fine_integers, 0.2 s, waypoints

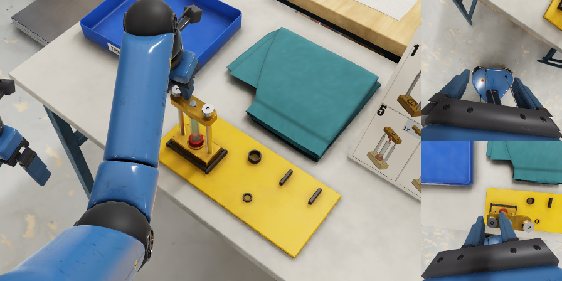R 665 -111 186, 27 -2 -96, -10 -100 -1, 33. L 443 121 131, 8 -9 -99, -11 -99 9, 94. Base. Camera 108 -373 912, 53 19 -83, 31 -95 -2
66523,-11101,18587,31055,-1533,4336,3265,44340,12078,13138,30451,-1611,1258,9400,0,0,0

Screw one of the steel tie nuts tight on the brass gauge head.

66431,-11140,18591,31331,-1822,1160,3265,44326,12069,13140,30448,-1612,1256,9400,-18,3,0
